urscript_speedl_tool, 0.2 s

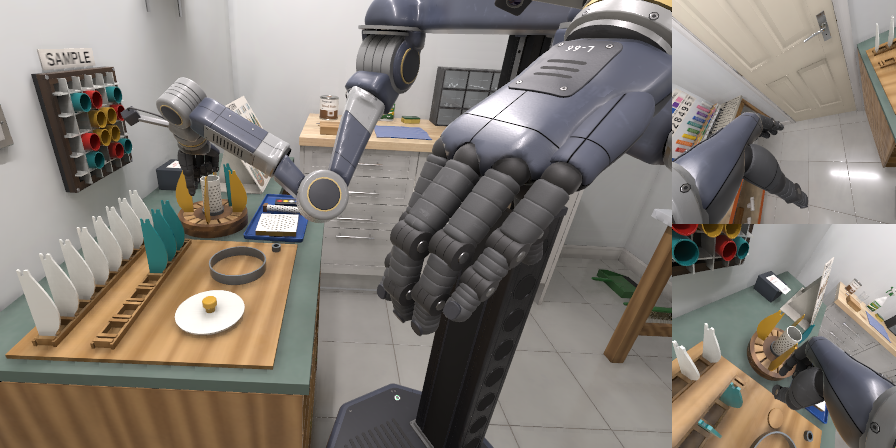R -314 316 800, -8 100 1, -12 -1 99, 7, tips 15 31 125, 16 62 125, 6 44 74, -10 40 66, -22 39 60. L 95 127 202, 0 100 0, 89 0 46, 96, tips 15 12 123, 21 -106 124, 4 -106 125, -13 -107 122, -28 -104 102. Base. Camera 485, 2 44 90, 100 -5 0

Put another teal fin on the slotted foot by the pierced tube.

speedl(in_tool([0.079, -0.144, 0.112, 0.01, 0.00, 0.42]), a=5) # right
rq_move(238) # right
set_thumb([0.000, 0.000, 0.000]) # right
set_index([0.000, 0.000, 0.000]) # right
set_middle([0.000, 0.000, 0.000]) # right
set_ring([0.000, 0.000, 0.000]) # right
set_little([0.000, 0.000, 0.000]) # right
speedl(in_tool([-0.002, 0.001, 0.000, 0.00, 0.00, 0.00]), a=5) # left
rq_move(0) # left
set_thumb([0.000, 0.000, 0.000]) # left
set_index([0.000, 0.000, 0.000]) # left
set_middle([0.000, 0.000, 0.000]) # left
set_ring([0.000, 0.000, 0.000]) # left
set_little([0.000, 0.000, 0.000]) # left
set_base([0.000, 0.000, 0.00])
